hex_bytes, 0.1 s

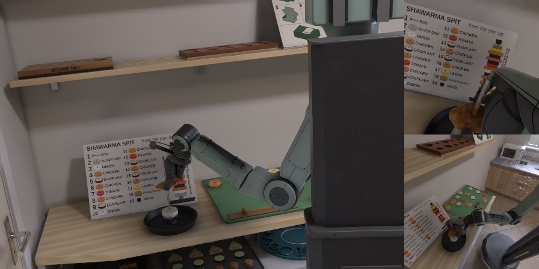R -182 586 1423, -35 94 0, 2 0 100, 32, tips 21 21 134, 21 92 135, 8 54 77, -13 51 68. Base. Camera 1617, -3 28 96, 100 9 0

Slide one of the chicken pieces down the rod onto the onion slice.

79F7FF8F5800800800D91800800800800800800800800800800800800800800800
